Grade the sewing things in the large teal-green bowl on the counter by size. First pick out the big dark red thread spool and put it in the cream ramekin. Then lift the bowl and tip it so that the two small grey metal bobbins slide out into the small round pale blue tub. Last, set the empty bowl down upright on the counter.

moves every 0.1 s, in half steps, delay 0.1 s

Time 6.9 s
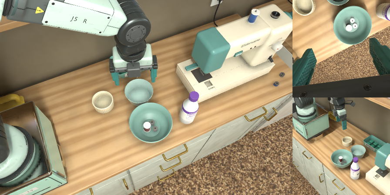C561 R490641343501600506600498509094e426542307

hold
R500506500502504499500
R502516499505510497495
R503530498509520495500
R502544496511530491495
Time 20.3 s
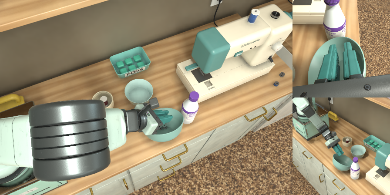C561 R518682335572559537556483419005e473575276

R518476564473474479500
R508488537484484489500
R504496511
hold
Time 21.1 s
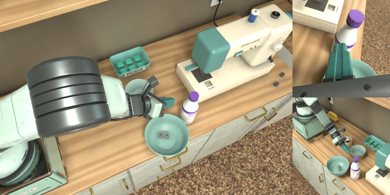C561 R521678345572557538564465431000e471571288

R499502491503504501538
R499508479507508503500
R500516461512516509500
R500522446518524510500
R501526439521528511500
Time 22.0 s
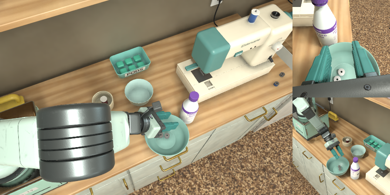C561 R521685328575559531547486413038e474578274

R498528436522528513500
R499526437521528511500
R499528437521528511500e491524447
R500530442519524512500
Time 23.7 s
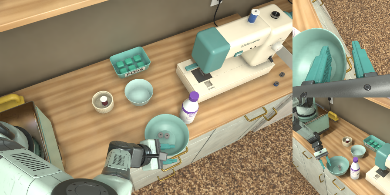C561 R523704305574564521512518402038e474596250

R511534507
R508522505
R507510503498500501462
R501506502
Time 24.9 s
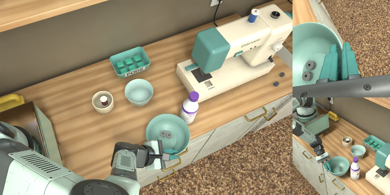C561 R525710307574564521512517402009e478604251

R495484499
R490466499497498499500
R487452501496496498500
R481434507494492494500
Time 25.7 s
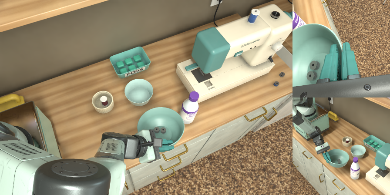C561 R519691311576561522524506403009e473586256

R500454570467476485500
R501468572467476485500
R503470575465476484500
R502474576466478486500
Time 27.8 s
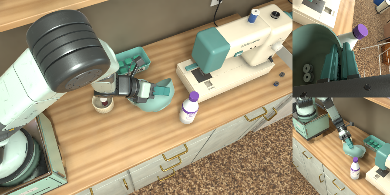C561 R517674354584550521552436444008e468570309

R470488544474492481500
R469490542475492478500
R468492540477494477500
R469490537477494477500
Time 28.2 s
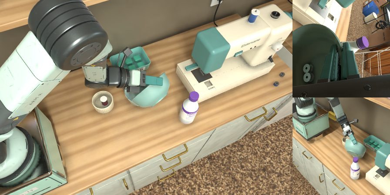C561 R511672363589542518545420460008e466572322

R469488537477494477500
R469488533477496474500
R466492532477498474500
R464494533476500475500
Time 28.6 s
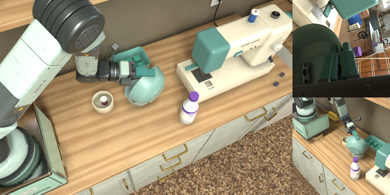C561 R504669370595529515532408475008e462576335

R466496532477502477500
R468498531478500476500
R468502531478500476500
R471504529479500477500e465538561
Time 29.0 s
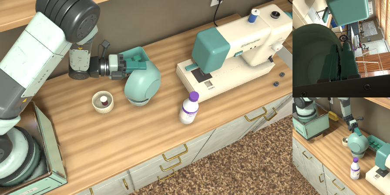C561 R497669377598514512515402491008e457584349

R475506524482500483500e455528557
R483504518487500487500e459518544
R489502509493500492500e470510528
R500500500500500500500
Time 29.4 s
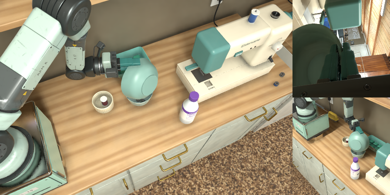C561 R492669381599503511502400503008e450590358

hold
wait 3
R506498494506500506500
R514498485513500513500
R530494465523502523500
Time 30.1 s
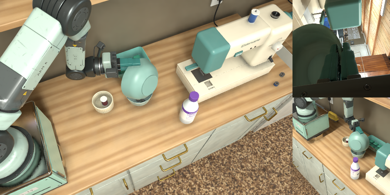C561 R493669381599504511503400502008e451589358

R544496453532502530500
R554498439538504536500
R560502433541506541500
R560504429544506541500
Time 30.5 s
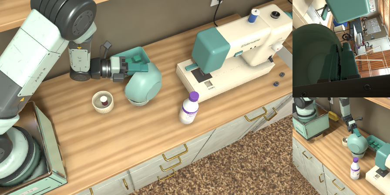C561 R501669372597521511523404481008e457579344

R554508427544508539500
R544514429545510536500
R537518426547514535500
R528522427547516532500
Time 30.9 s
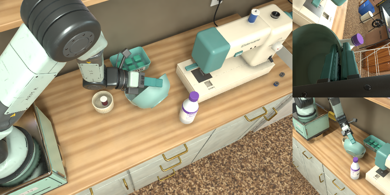C561 R512671357589543516545425451008e463568321

R520524425548518529500
R508528428546522526500
R499532428548524525500
R491534431547526523500
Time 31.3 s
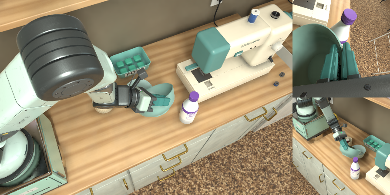C561 R516676342581555522550457425008e468567300

R485538432547528520500
R481546437546530521500
R479556442546530521500
R480570451542526519500e531596385
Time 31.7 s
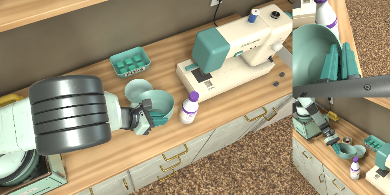C561 R514684328576560525537492407008e473574280

R483582464537522515500e530624379
R488584477529518513500e523636391
R493574488520512509500e513616425
R495558496512508504500
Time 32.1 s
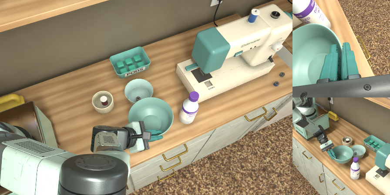C561 R510699320573562529520521404008e479597258

R496544498508504502500
R497530499504502502500
R499520498
R500510500
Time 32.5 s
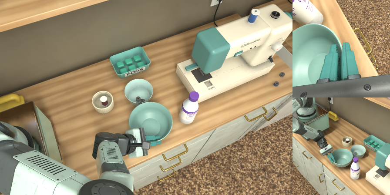C561 R510709320573562530515527405008e480610252

R500504500
hold
hold
R500500500500500500527
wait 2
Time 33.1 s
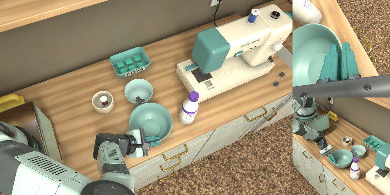C561 R510710320573562530515528405008e480611252

hold
hold
hold
R500494500
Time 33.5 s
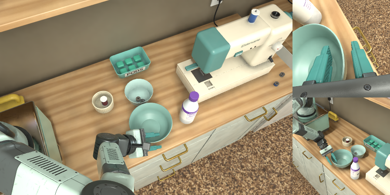C561 R510710320573562530515528405035e480611252

R500484500
R499464498
R495442496
R497426483500500500540e462428476
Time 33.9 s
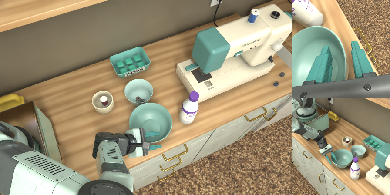C561 R510707320573562530515528405035e479608251

R499420463500500500540e441424452
R503426442500500500540
R503434431500500500540
R504446432500500500534
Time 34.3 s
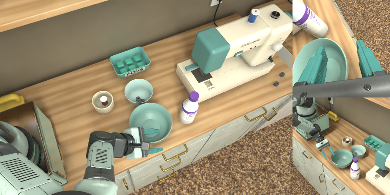C561 R509691313573562529515527405060e469592244

R505454439
R504468456
R503478470
R501488483
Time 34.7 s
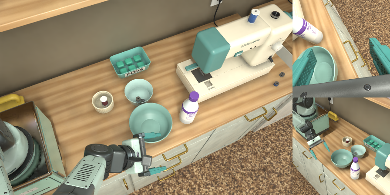C561 R510682301573562529515527405094e454580237

hold
hold
hold
hold
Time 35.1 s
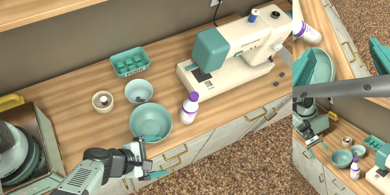C561 R510680298573562529515527405094e452578236

hold
hold
hold
hold
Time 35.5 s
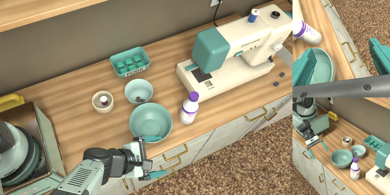C561 R510680298573562529515527405094e452578236

hold
hold
hold
hold
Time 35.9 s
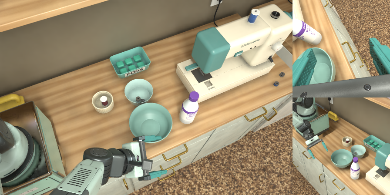C561 R510680298573562529515527405094e452578236

done
